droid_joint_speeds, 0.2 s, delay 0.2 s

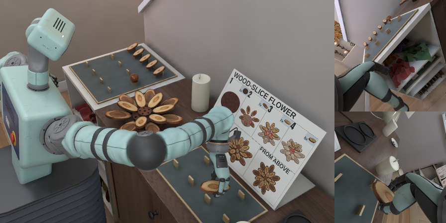R joints 129 94 -126 99 -135 127 -100, 430 -499 941, -17 13 -98, -33 -94 -7, 38, tips 13 13 105, 17 64 105, 3 64 105. L joints -53 31 54 134 101 -68 -4, 178 491 809, 0 0 -100, -100 0 0, 81, tips 13 10 103, 18 -89 104, 3 -90 105. Torso joints 162. Base. Camera -66 -1066 1816, 40 68 -62, 86 -51 -1

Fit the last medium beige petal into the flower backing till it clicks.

[0.15, 0.09, -0.13, 0.28, -0.14, 0.08, -0.56, 0.70, 0.000, 0.000, 0.000, 0.000, 0.000, 0.000, 0.000, 0.000, 0.000, 0.00, 0.00, 0.00, 0.00, 0.00, 0.00, 0.00, 0.00, 0.000, 0.000, 0.000, 0.000, 0.000, 0.000, 0.000, 0.000, 0.000, 0.000, 0.000, 0.000, 0.00]
